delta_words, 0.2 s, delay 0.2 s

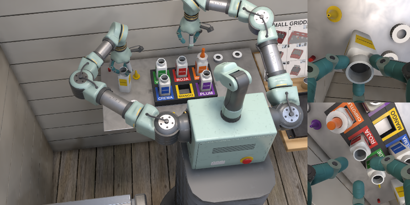R 133 1230 1205, 0 100 0, -83 0 -56, 36, tips 0 -25 147, 22 13 146, -23 13 147. L -169 1349 1151, 1 100 0, 69 -1 -72, 33, tips 0 25 146, 20 -12 146, -21 -13 146. Base. Camera 1497, -2 81 58, 100 2 0

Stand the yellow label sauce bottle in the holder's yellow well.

R right 86 down 3 near 24 cw 3 close 1t500500500i500500500m501500499 L right 22 up 91 near 2 ccw 2 close 16t500489496i487508494m514509494 B500500500
